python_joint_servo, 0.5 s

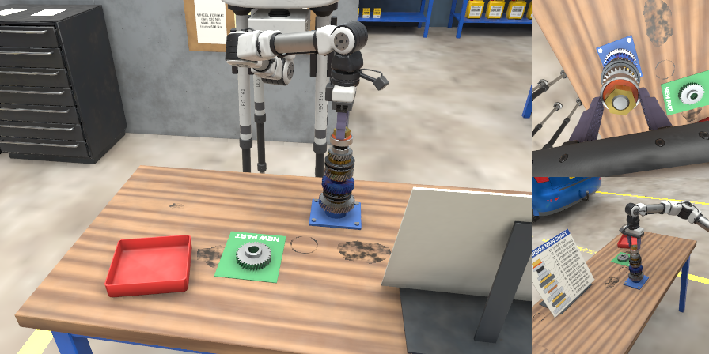R joints 14 115 -85 73 -67 101 -23, 758 247 266, 0 0 -100, 100 -9 0, 50. Torso joints 529. Base. Camera 1751 242 726, -84 -16 -52, -18 98 -2
arm.servo_j([0.250, 2.010, -1.490, 1.268, -1.168, 1.769, -0.404])
arm.gripper.move(0.050)
torso.move(0.529)
base.move(0.000, 0.000, 0.000)

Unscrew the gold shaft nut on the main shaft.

arm.servo_j([0.253, 2.033, -1.519, 1.272, -1.144, 1.748, 0.721])
